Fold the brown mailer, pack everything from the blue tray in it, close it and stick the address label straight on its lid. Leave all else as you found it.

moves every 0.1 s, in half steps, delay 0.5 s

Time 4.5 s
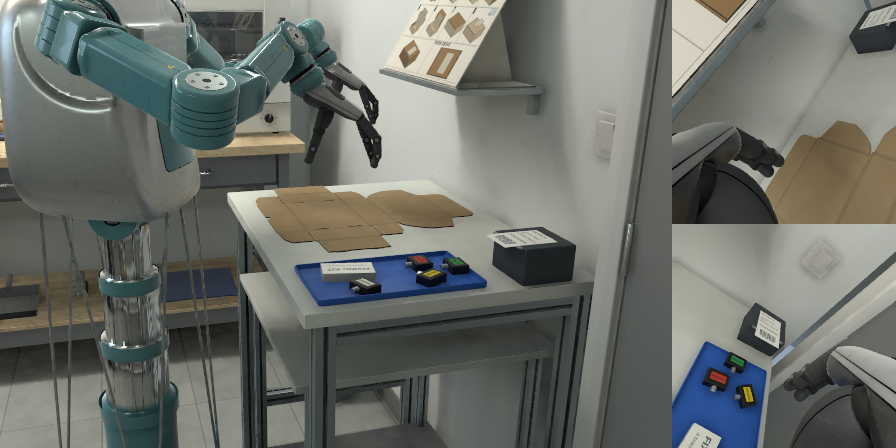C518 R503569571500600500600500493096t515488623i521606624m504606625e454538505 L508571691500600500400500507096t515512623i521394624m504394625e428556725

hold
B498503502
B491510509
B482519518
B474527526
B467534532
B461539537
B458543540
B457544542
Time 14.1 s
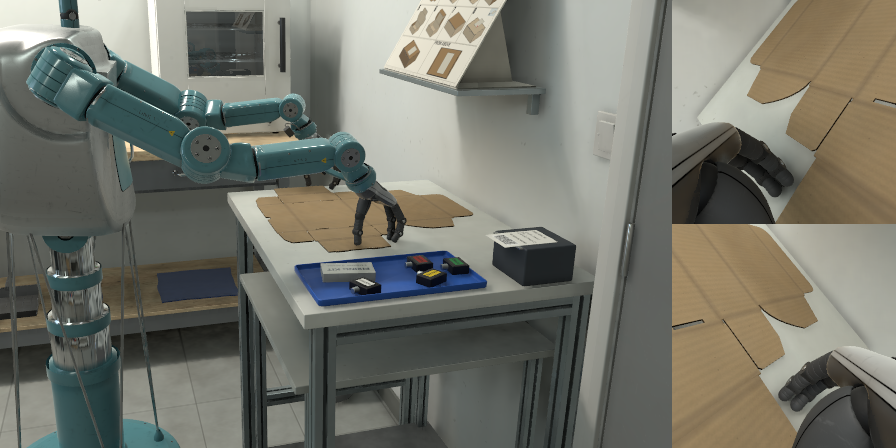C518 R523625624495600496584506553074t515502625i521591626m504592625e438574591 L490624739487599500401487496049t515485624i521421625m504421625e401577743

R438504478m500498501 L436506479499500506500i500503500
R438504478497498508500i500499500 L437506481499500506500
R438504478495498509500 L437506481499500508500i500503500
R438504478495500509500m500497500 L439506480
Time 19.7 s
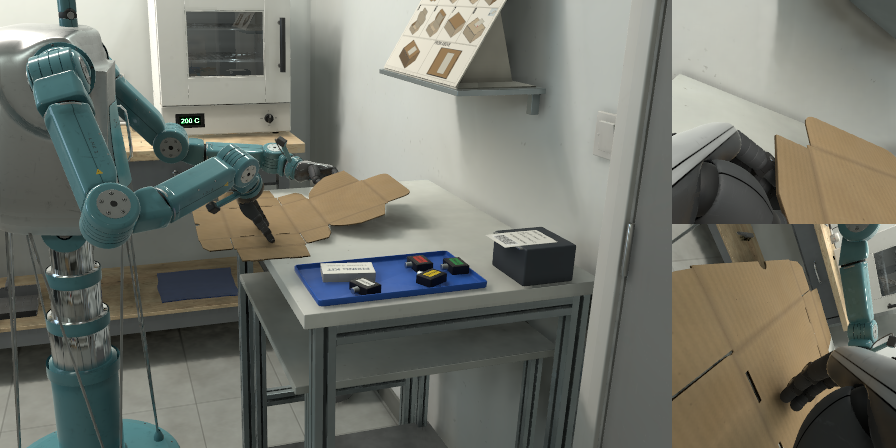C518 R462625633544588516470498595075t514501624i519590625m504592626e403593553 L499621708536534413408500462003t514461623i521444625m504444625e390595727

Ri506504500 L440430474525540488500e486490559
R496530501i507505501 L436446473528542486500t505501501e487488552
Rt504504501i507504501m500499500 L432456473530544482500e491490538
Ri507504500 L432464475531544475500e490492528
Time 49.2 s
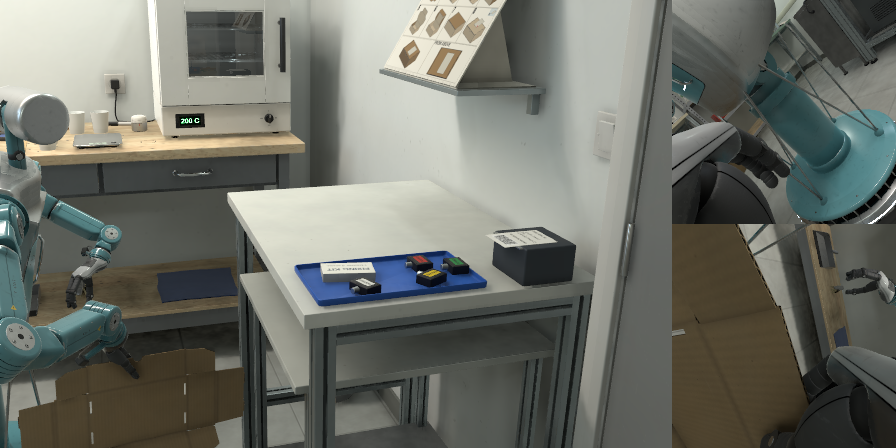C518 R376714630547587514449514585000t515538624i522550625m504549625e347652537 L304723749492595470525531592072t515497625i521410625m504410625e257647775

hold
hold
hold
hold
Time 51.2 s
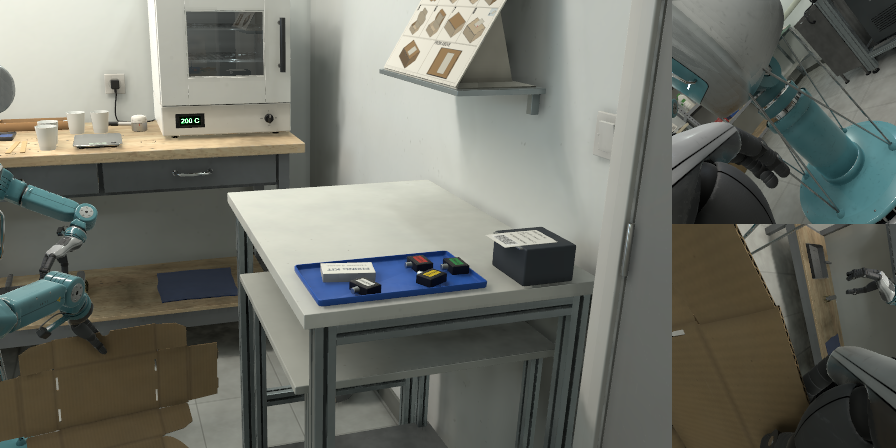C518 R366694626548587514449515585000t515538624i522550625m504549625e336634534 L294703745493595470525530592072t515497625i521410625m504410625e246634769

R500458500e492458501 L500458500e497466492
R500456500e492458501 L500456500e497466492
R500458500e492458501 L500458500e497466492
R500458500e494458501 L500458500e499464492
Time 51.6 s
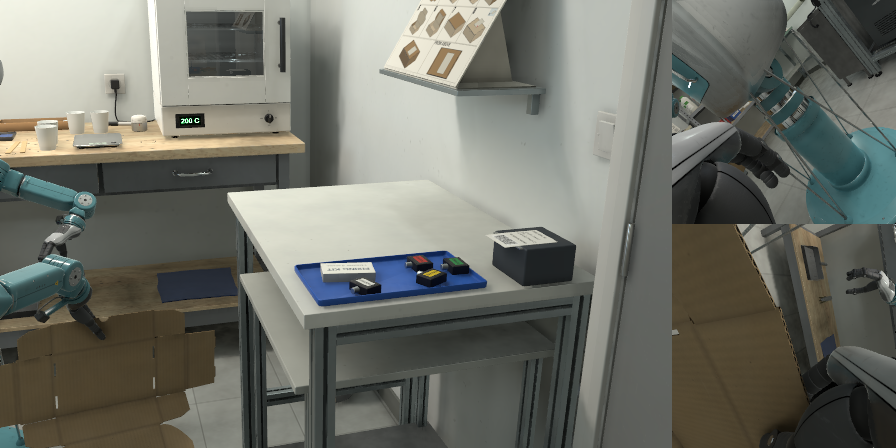C518 R366685626548587514449515585000t516538624i523550625m507550625e335625535 L294694745493595470525531592072t515497625i521410625m504410625e245628767

R500458500e494458501 L500460498e499466492
R500456500e494458501 L500458500e499464494
R500458500e492460501 L500458500e499464494
R500460500e492460503 L500458500e499464492
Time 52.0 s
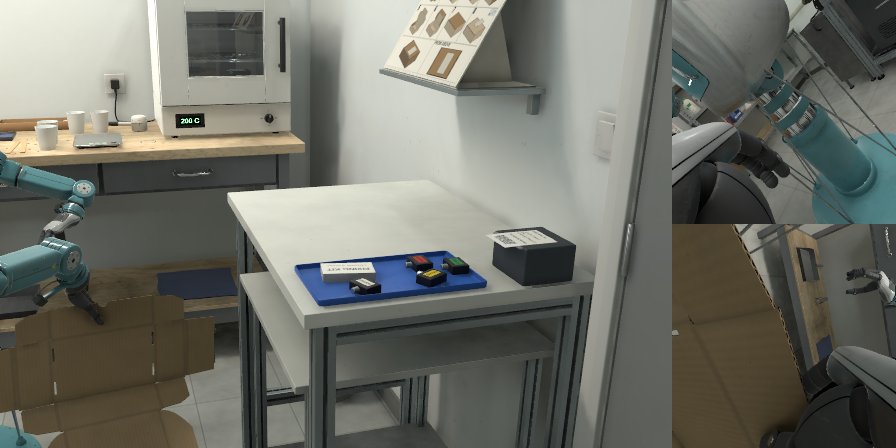C518 R366676626548587514449515585000t516538624i523550625m506550625e333616535 L294685745493595470525531592072t515497625i521410625m504410625e245620766

R500460500e494458503 L500460500e501464492
R498454500e494456501 L500456500e499462494
R498456500e494458501 L500456500e499464494
R500460500e494460503 L500460500e501464494
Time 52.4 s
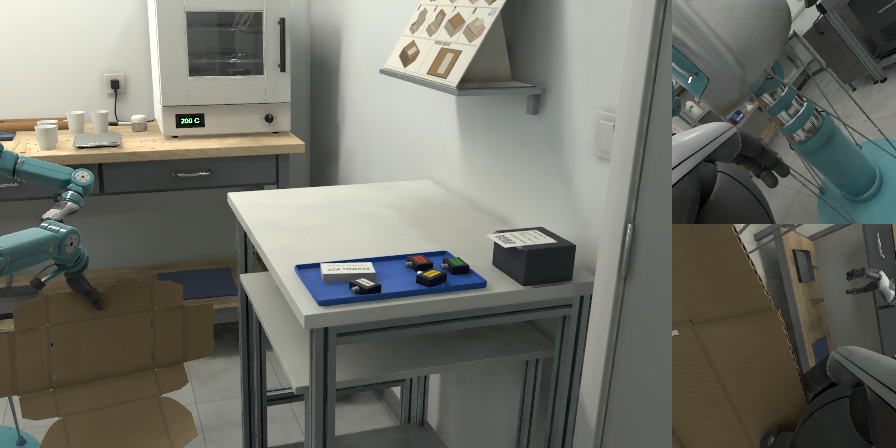C518 R366667626548587514449515585000t516538624i523550625m506550625e332607536 L294676745493595470525531592072t515497625i521410625m504410625e244613764

R500458500e494458503 L500458500e501464494
R500458500e494458503 L500458500e501464494
R500458500e496458503 L498458500e501462494
R500458500500500502500e496458503 L498458500500500502500e501462494
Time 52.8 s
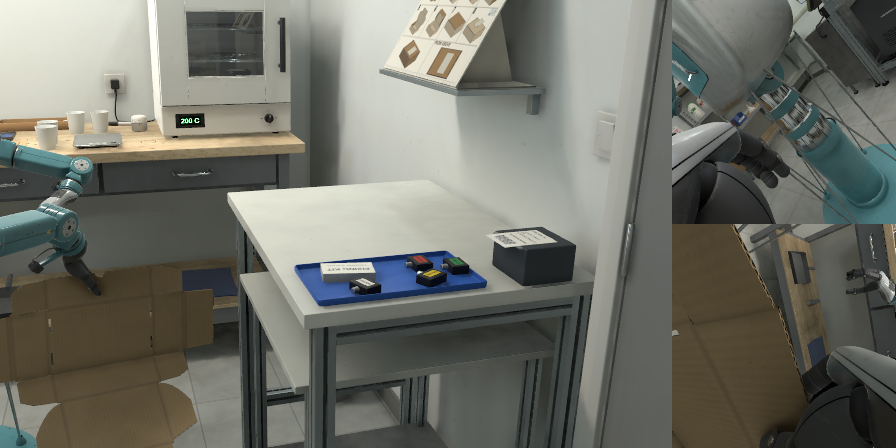C518 R366658626548587514449515585000t516538624i523550625m506550625e331598536 L294666745493595470525531592072t515497625i521410625m504410625e244605763

R500460500e494460503 L500460500e503464494
R500468500t503529486i496484492e494464503 L502468500e505466491
R500476500e495468505 L500476500e505472491
R500482500e496480503 L500484500e503482494
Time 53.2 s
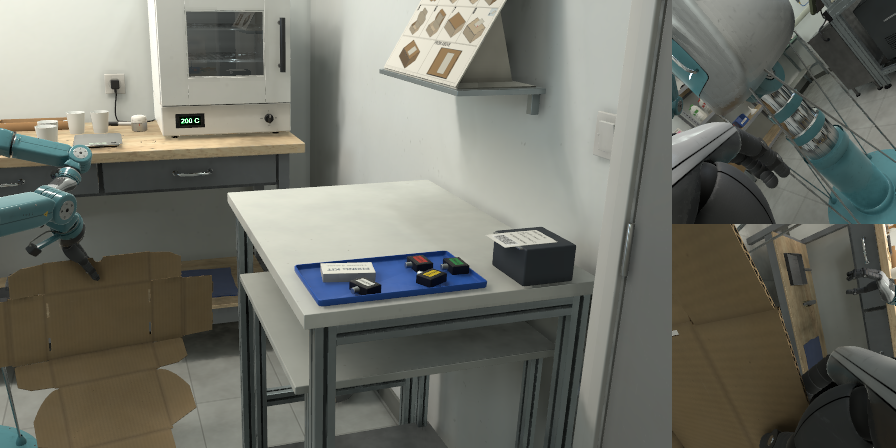C518 R366649626548587514449515585000t516538624i523550625m506550625e329590537 L294657745493595470525531592072t515497625i521410625m504410625e244597761

Ri499485493 L500492498e499494496
hold
hold
Rt502528486i503486494
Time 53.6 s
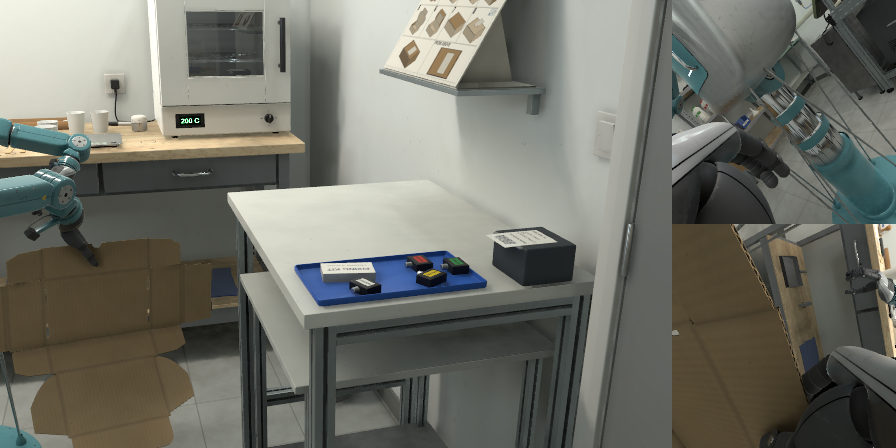C518 R366641626547587514449514585000t516538624i523550625m506550625e328581537 L294649745492595470525531592072t515497625i521410625m504410625e245589760

hold
Ri502484493
R502490500500496500500t500527487i499482492 L504492499502498500500
R506478499500490498500 L508482499504494499500e491486509
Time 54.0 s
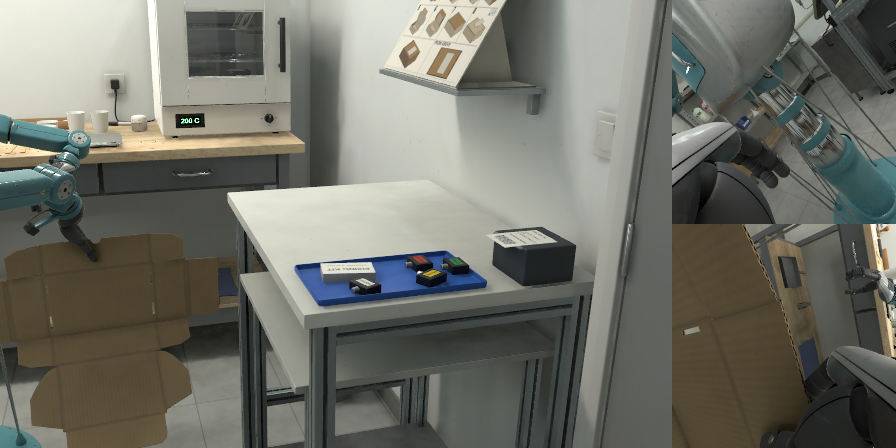C518 R366639626547587514449514585000t516539624i517551625m506548625e328578538 L294647745492595470525531592072t515497625i521410625m504410625e245587758

R510464499499482496500 L514468498504488499500e486474518
R514454498497474496500 L518458496506484499500e483472521
R518446498497472496500 L522452495508482499500
R518442498499472496500 L523450495508480499500
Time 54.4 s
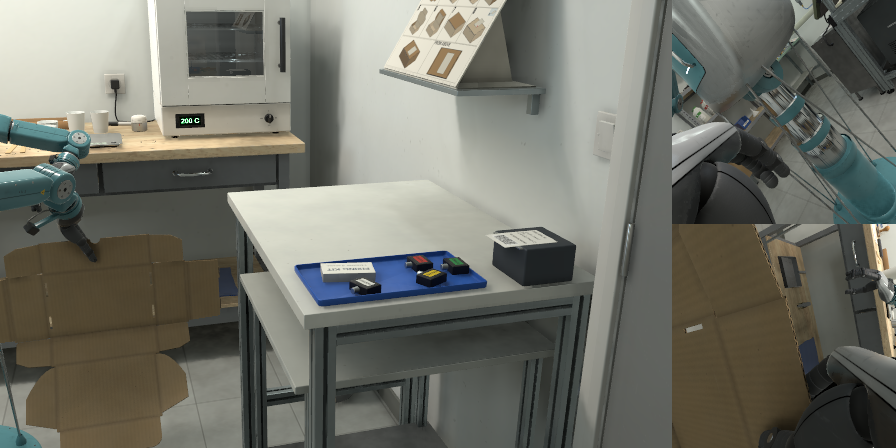C518 R366639626547587514449514585000t518539623i521552625m506549625e328578538 L294647745492595470525531592072t515497625i521410625m504410625e245587759

R512440500499472496500 L522450495506480501500
R506436503499472496500 L521452493506482499500
R499430504497472496500t499527487 L522452495508482499500
R493426505497474496500 L522452495508482499500
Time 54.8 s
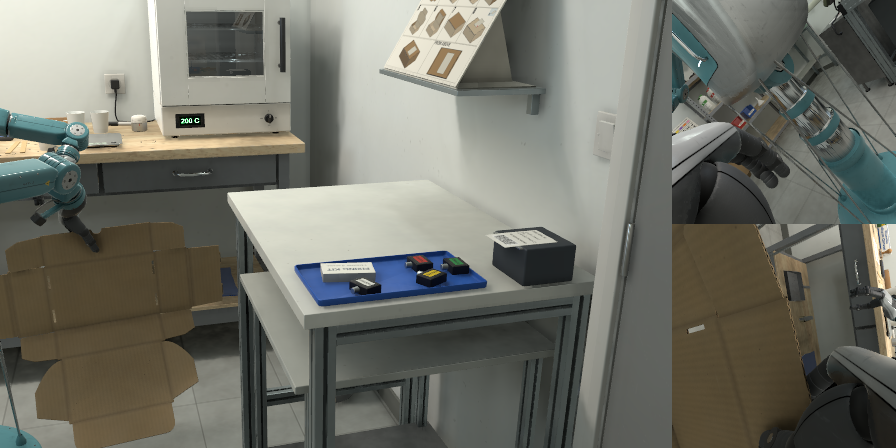C518 R368630626546586520437516576000t517539623i520552626m506549625e332574538 L297640745495597474516526595072t515497625i521410625m504410625e242582762

R491424507497474496500 L523452495508480499500
R491422507497474496500 L523452495508480499500
R491422507497474496500 L525454492506482501500
R489422508497476496500 L531458490506482501500
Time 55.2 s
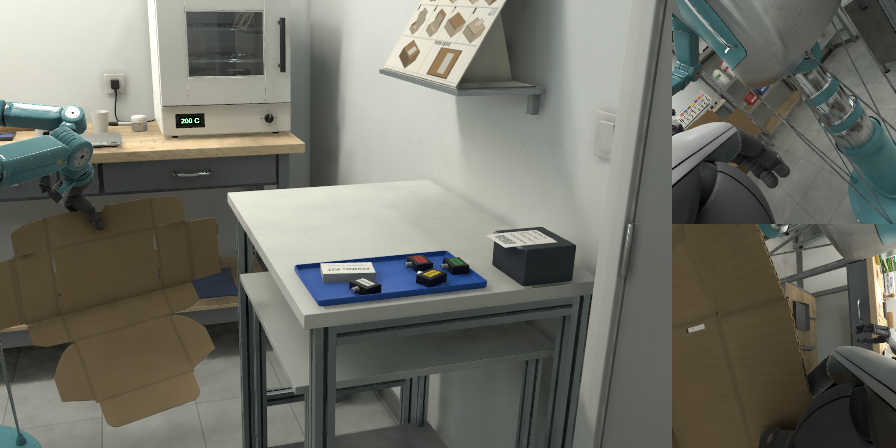C518 R370619626544585528425518563000t517539623i520552626m506549625e335570538 L301631744498598479504521598072t515497625i521410625m504410625e239578764

R489424508497476496500 L535460489506482501500
R489424510497474494500t498527487i500482491 L535460489506484501500
R486426514499474492500 L535462487506484501500
R484428516499474492500 L535462487506482501500
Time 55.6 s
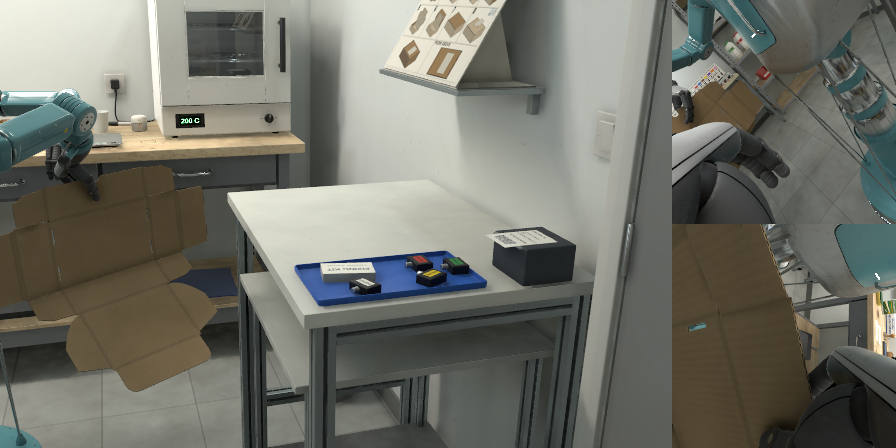C518 R369602628540584535414521547000t517539623i520552626m506549625e340566541 L306620743501599485490515598072t515497625i521410625m504410625e237574767

R482430517499472490500 L535460489506482501500
R482430517499472490500e529462536 L537460489506484501500
R482430519499472490500 L537462487506484501500
R482430519498474488500 L535462487504482501500
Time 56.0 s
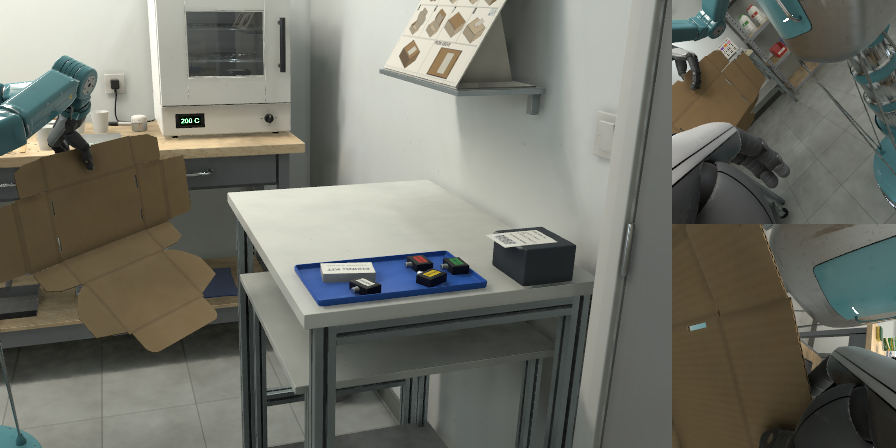C518 R366586630536584541408525529000t517539623i519552626m506549625e346561546 L313611740501600491477509597072t515497625i521410625m504410625e241572768

R484434518500474488500 L529468490504484501500
R487442520500474488500e519460536 L521474493504488501500
R491456521502474486500t497527487m499491495e513456524 L513484494
R495468523504476485500e509464519
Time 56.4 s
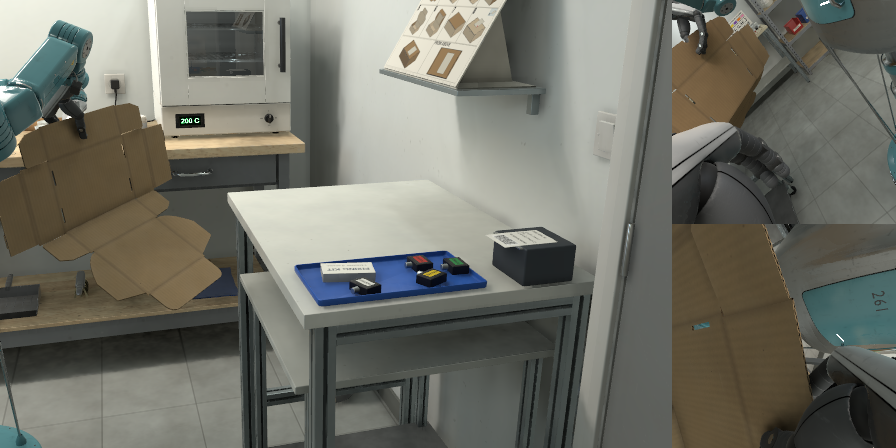C518 R362570633533582547406532510000t517539623i518552625m506549625e352554553 L321603738501600496465504594072t515497625i521410625m504410625e247572769

R497474523506476485500e506472517
R499476522506476483500e504468514
R499478522506476483500e504472514
R499478522506476483500e505478520
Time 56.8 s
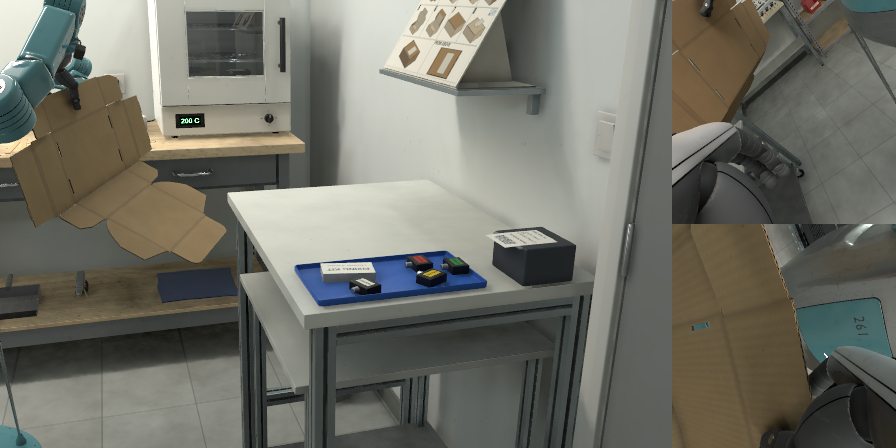C518 R359556638529580553409540491000t517539623i518552625m506549625e357546561 L327596736500600500455500589072t515497625i521410625m504410625e253571769

R499482520504480485500e504484518
R500484514504486487500e501482510
R499490508503492492500e501488504 L500500500
Rt497527487i501481491e500494500
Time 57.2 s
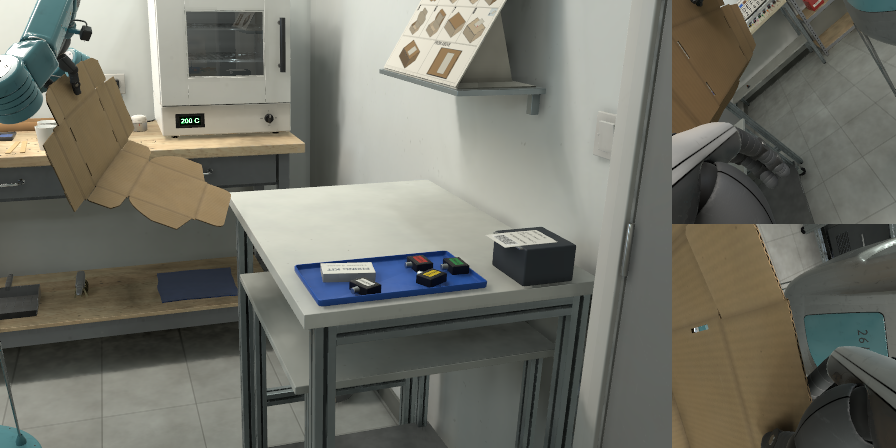C518 R358550643528575561417550477000t515539623i518552625m503548625e359539565 L328595735500600500454500589072t515497625i521410625m504410625e254571769

hold
hold
Rt496527486i499483492 B501500500
Ri499485493 B504500500
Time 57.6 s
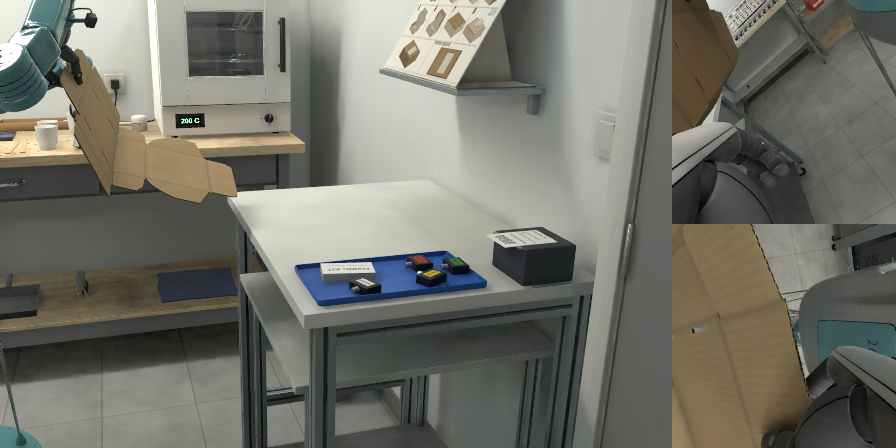C518 R358546647526570567427559467000t515539623i518552625m503548625e359535568 L328595736500600500454500589072t515497625i521410625m504410625e254571769

B512498499
Ri500484492 B522497497
Rt497527487i502481491 B532496496
B541494496
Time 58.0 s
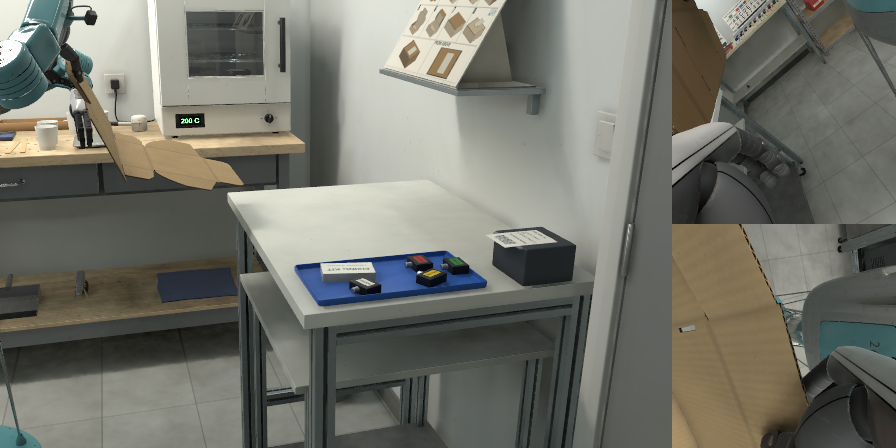C518 R358546648526569567428560466000t515538624i521551625m503548625e360534568 L328595735500600500454500589072t515497625i521410625m504410625e254571769

Ri500482492 B549493495
Ri498486493 B555492494
Rt497529486i498488494 B559491493
B563491493
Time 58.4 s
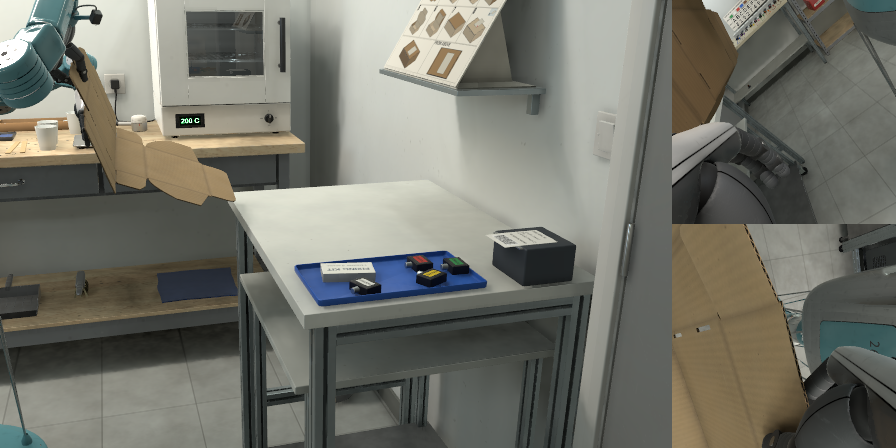C518 R362545648527569567428561466000t514539623i517552625m503548625e364534569 L333595736500600500454500589072t515497625i521410625m504410625e260571770

Rt497528486i499485493 B565491493
R500500502500498500500i498486494 B565491493
Ri496489495 B563491493
R498500498500500500500i495493497 B559491493
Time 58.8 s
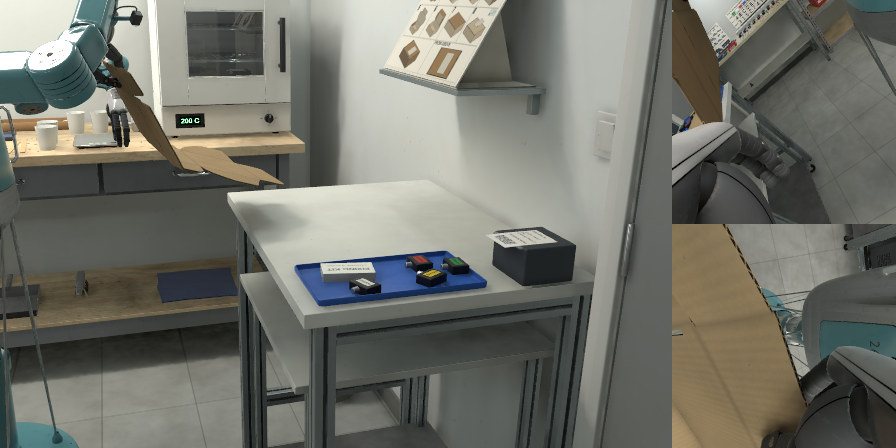C518 R384545650528569567427561467000t514538624i521550625m503549625e384534571 L356595738500600500456500590072t515497625i521410625m504410625e283571773

R498498498i496491496m502489494 B554492494
R498498498t499529486i498487494 B548493495
B540495496
B531496496
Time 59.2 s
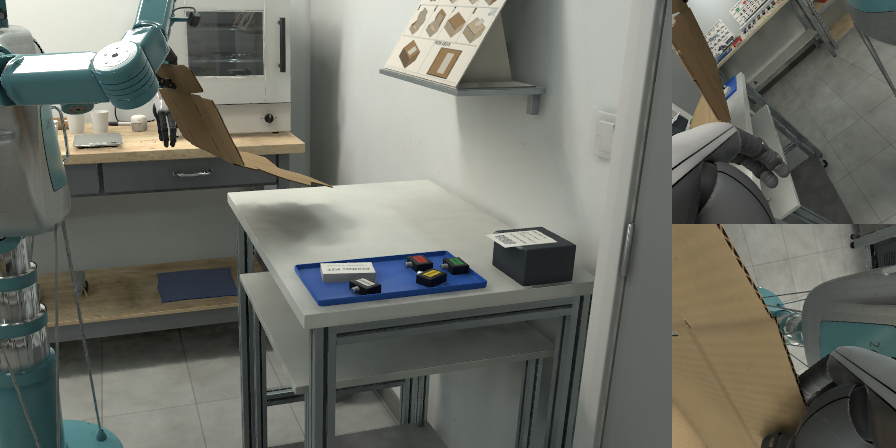C518 R413546652529569566427560469000t514537624i526548624m503550625e411534573 L387595741500600500458500591072t515497625i521410625m504410625e315571777

B522497497
B512498499
hold
Rt500528486i498486493m503489494
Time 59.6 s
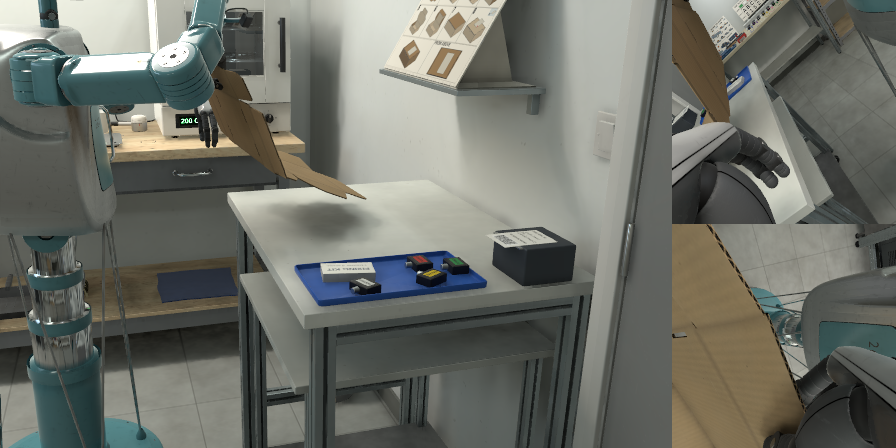C518 R438546653529569566426560470000t513538624i522551625m502549625e435534574 L413595742500600500460500591072t515497625i521410625m504410625e342571780

hold
hold
Rt500530486i494492496m500489494
hold
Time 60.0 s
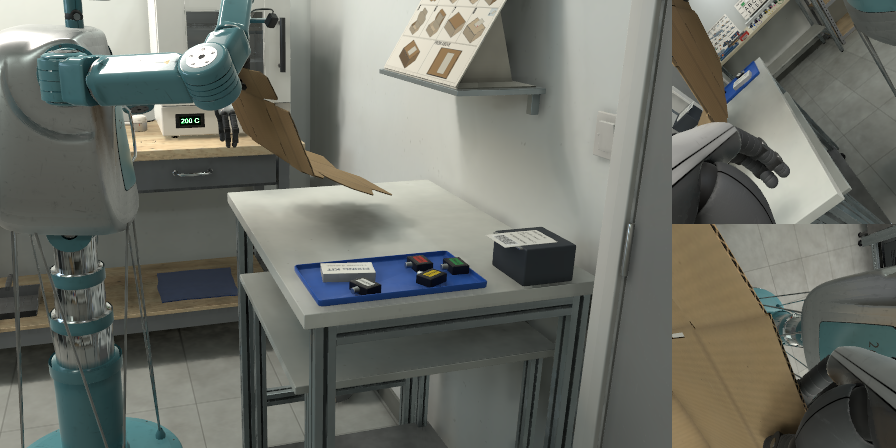C518 R449546653530569565426560470000t513538624i522551625m502549625e445534574 L425595743500600500460500592072t515497625i521410625m504410625e354571781

hold
Rt501529486i497486494m503489494
Ri498483492
hold
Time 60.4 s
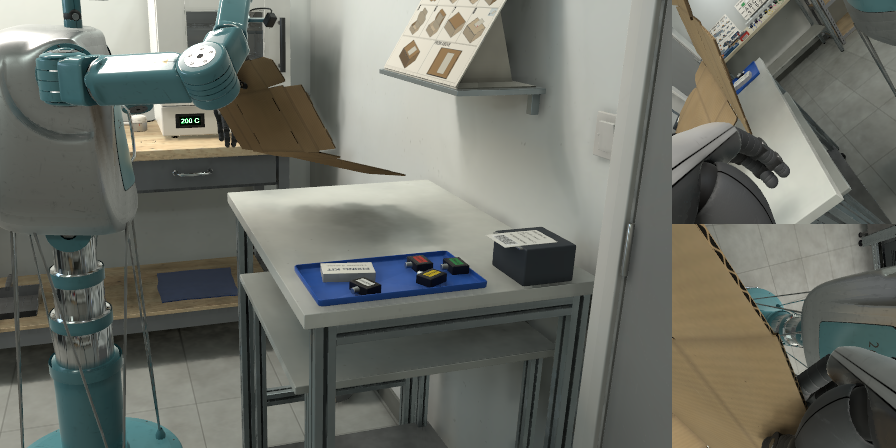C518 R448546653530569565426560470000t513537624i526547624m505550626e444534574 L424595743500600500460500592072t515497625i521410625m504410625e353571781

R500502500i497485493m498491495 L500500502
R503512504501502496500 L499496520
R507528509501504494500 L498492541500498500500
R510548517503504490500 L497490553
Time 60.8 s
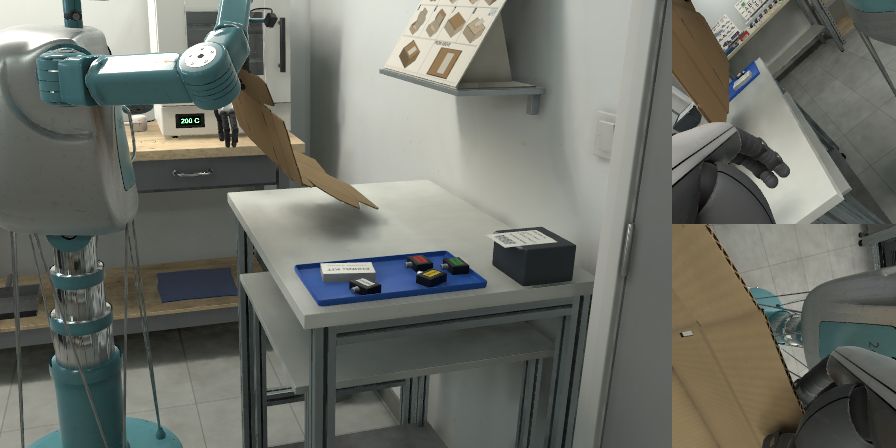C518 R448546653530569565426560470000t514538624i522552625m503549625e445534574 L424595743500600500460500592072t515497625i521410625m504410625e353571781

R513564522504506485500t502528486i502483492m500491495 L499490553500498500500
R517570524504508483500 L501492534
R517570524504508483500
R517572524504508483500
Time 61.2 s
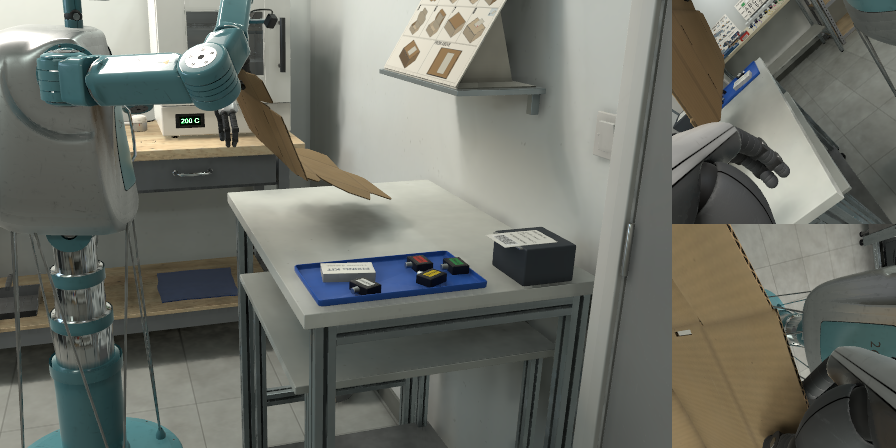C518 R449547653531569565426561471000t513538623i518551625m506549625e445535574 L424595744500600500460500592072t515497625i521410625m504410625e353571781

R515572524504508483500t502529486i499485493
R508568517504506483500
R503566510504502485500
R498566502504500487500
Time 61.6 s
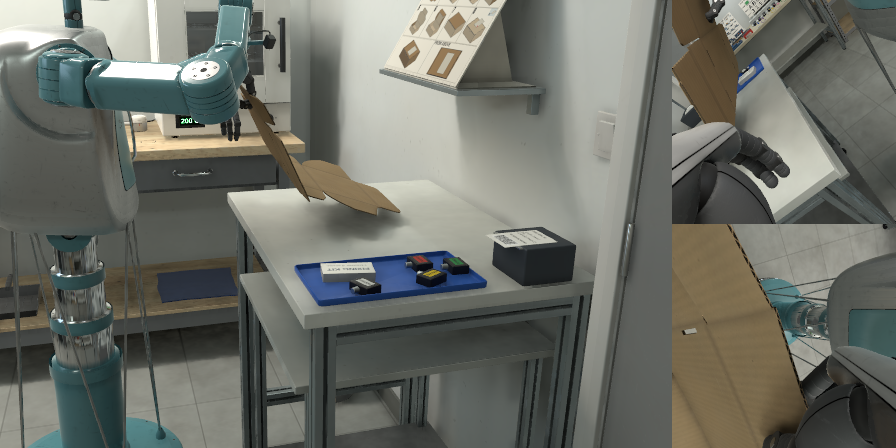C518 R453561658542564565432569476000t513538624i520551625m506550625e444543573 L424593754500600500459500591072t515497625i521410625m504410625e351568783

R496566499504500487500t503529486i502483492e487530480
R494564497504500485500
R494562497504500485500
R487560494506500483500
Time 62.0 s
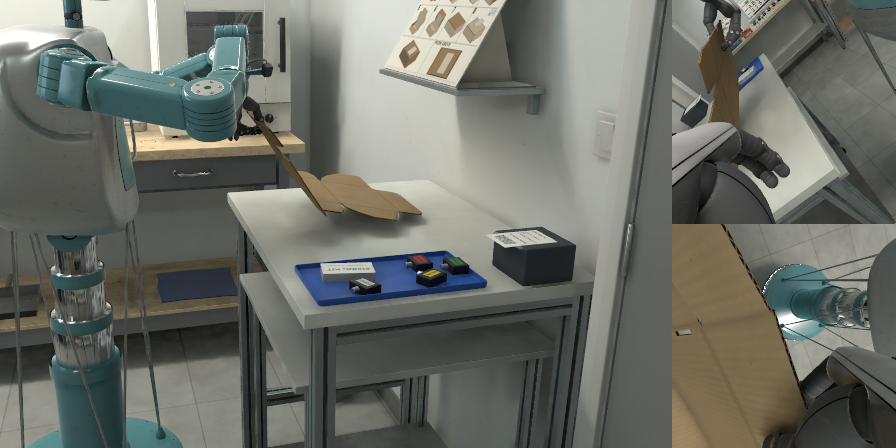C518 R456574662551558564438576480000t513538623i518551625m506549625e444550574 L424593754500600500459500591072t515497625i521410625m504410625e351568783

R481556493507500479500
R475554491509500477500
R475552491509500477500
R473552492509500475500
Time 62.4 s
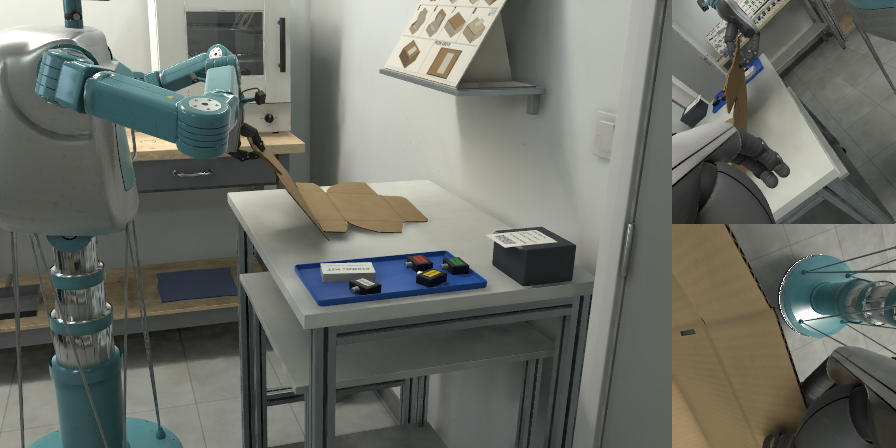C518 R455590662557550565447583483000t513538623i518551625m506549625e440559569 L424593754500600500459500591072t515497625i521410625m504410625e351568783

R472552490509502475500
R470550490509500477500
R468546490507500479500
R470544490505500481500
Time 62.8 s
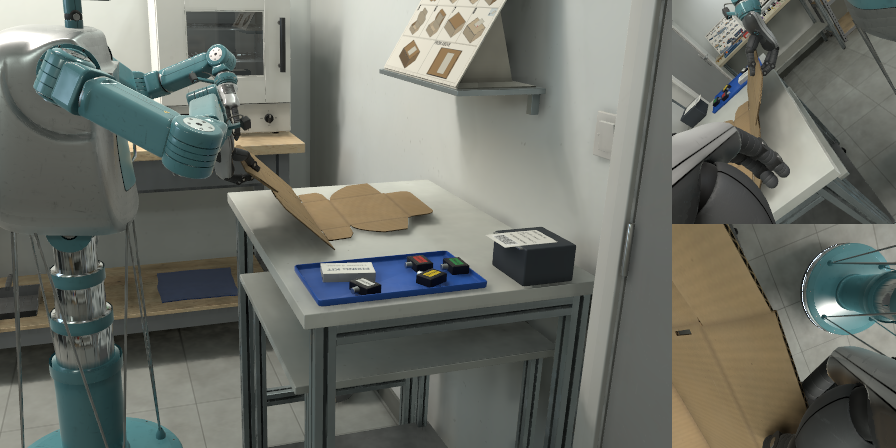C518 R452600661563539567459590487000t513538623i518551625m506550625e436565566 L424593754500600500459500591072t515497625i521410625m504410625e351568783

R472542490506500483500
R472542490506500485500t505529486m499489494
R472538490504500487500
R472532490503500490500
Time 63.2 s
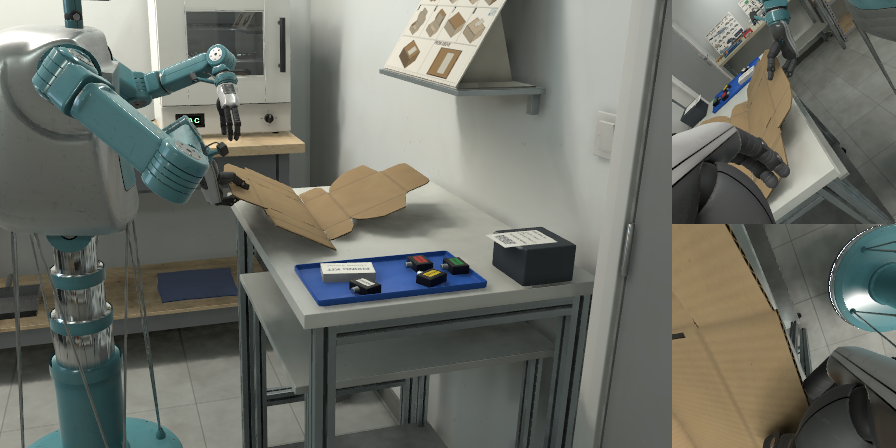C518 R446611660569523569476597492000t513538623i518550625m506550625e429575562 L424593754500600500459500591072t515497625i521410625m504410625e351568783

R475528491503500490500
R475528491503500492500
R475526491503500492500
R479522493503500494500
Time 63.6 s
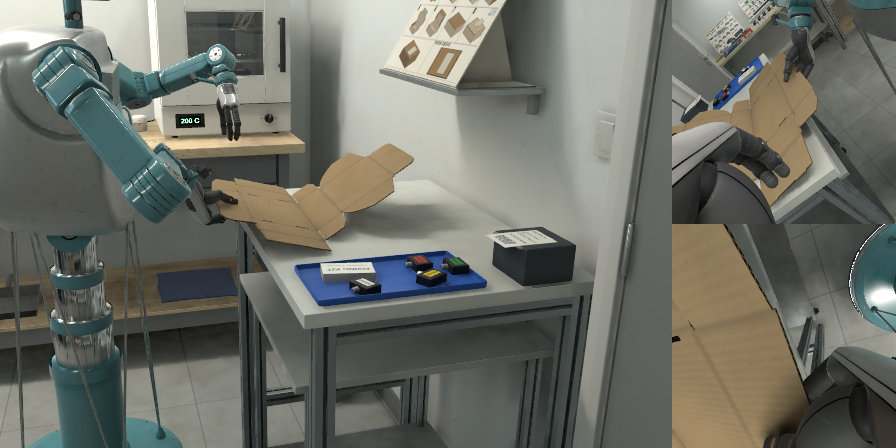C518 R439620657571510570489599497000t513538623i518550625m506550625e419585559 L424593754500600500459500591072t515497625i521410625m504410625e351568783

R483516496503500495500
hold
hold
R500500500500500500500t506529486i501485493m499488494
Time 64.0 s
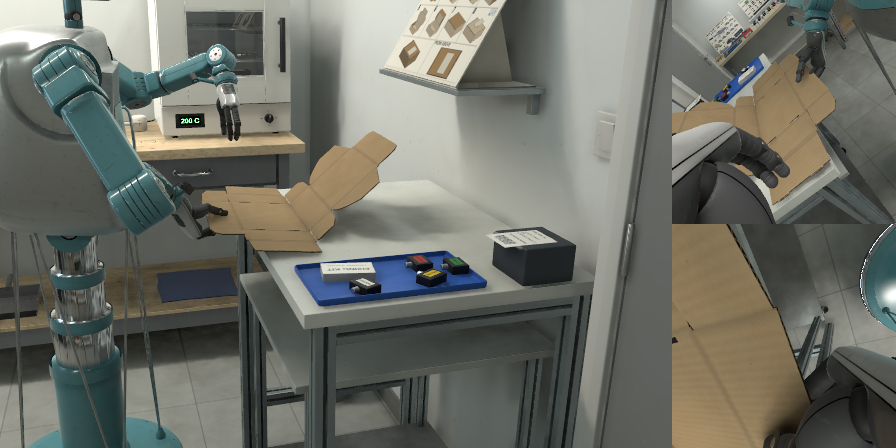C518 R434626656571503570497600499000t513538623i518550625m506550625e413589557 L424593754500600500459500591072t515497625i521410625m504410625e351568783

hold
Rt507529486i500486493m500489494 L501500496
R500500498500498500500i498490496m503493497 L519510465
R501502496i496493497 L540522428498500498500
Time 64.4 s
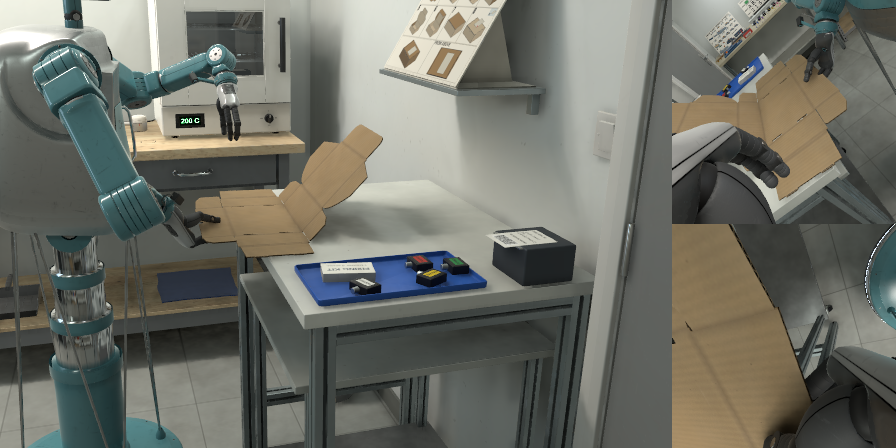C518 R431629655571500570500600500000t513538623i518550625m506550625e411590557 L424593754500600500459500591072t515497625i521410625m504410625e351568783

R501502496500496500500m500489494 L552526408495502497500
R501502496500496500500i496488494m500486492 L551526404495502497500
R499502496500496500500t505527487i498486493 L549528404496502499500
R499502496500496500500 L547530405498504498500
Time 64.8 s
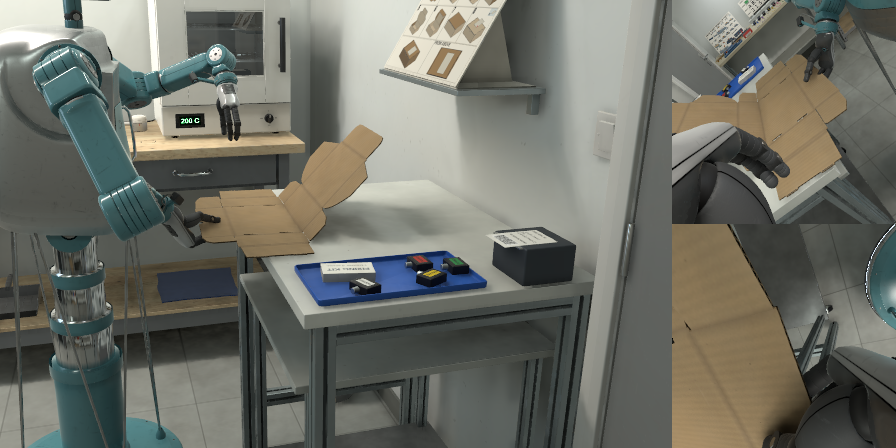C518 R431629655571500570500600500000t515538624i525549625m504550625e411590557 L425593753500600500459500591072t515497625i521410625m504410625e353569782

R500502498i498487494m500487493 L547532405
Ri496489495m501488493 L545534403500502500500
Rt505528486m499486492 L543534405500504500500
Rm497483489 L543536405
